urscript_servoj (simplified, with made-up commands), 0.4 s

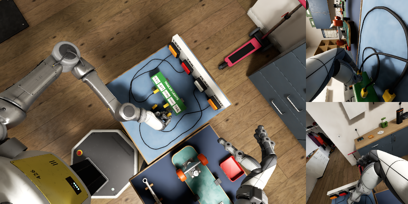R joints 40 70 2 107 -105 76 -90, 623 -299 445, 37 76 -54, 83 -53 -17, 104, tips 9 -10 133, 25 112 135, 7 113 135, -11 113 131. L joints 58 32 -94 109 -11 -40 18, 560 -105 47, 78 -14 -61, 18 98 0, 1, tips 17 -39 135, 17 -62 136, 7 -49 67, -11 -47 60. Torso joints 771. Camera 453 -117 1004, 11 11 -99, 71 -71 -1
right: servoj([0.6949, 1.2140, 0.0391, 1.8738, -1.8385, 1.3291, -1.5786])
right: rq_move(0)
right: set_thumb([0.009, -0.010, 0.133])
right: set_index([0.025, 0.112, 0.135])
right: set_middle([0.007, 0.113, 0.135])
right: set_ring([-0.011, 0.113, 0.131])
left: servoj([1.0167, 0.5592, -1.6399, 1.9094, -0.1923, -0.7035, 0.3182])
left: rq_move(253)
left: set_thumb([0.017, -0.039, 0.135])
left: set_index([0.017, -0.062, 0.136])
left: set_middle([0.007, -0.049, 0.067])
left: set_ring([-0.011, -0.047, 0.060])
set_torso([0.771])

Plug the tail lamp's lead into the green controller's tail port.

left: servoj([1.0305, 0.5721, -1.6425, 1.8988, -0.1712, -0.6530, 0.3121])
left: rq_move(255)
left: set_thumb([0.020, -0.059, 0.128])
left: set_index([0.021, -0.042, 0.128])
left: set_middle([0.007, -0.049, 0.068])
